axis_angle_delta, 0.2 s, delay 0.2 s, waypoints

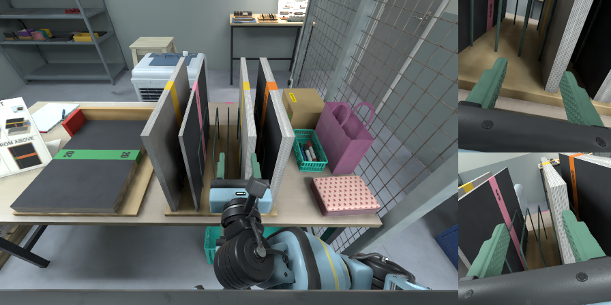R 414 -19 352, 100 1 1, 1 -100 -1, 60. L 413 -17 67, 100 0 0, 0 -100 0, 60. Base. Head 0 45. Camera 110 1 674, 71 0 -70, 0 -100 0

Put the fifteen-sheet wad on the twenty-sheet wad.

right position: 0.1 -0.1 0.1
left position: 0.1 -0.1 0.0; rotation: 0.96 0.26 -0.12 0.2
base: 0.2 -2.5 0.1
head: -0.1 0.0
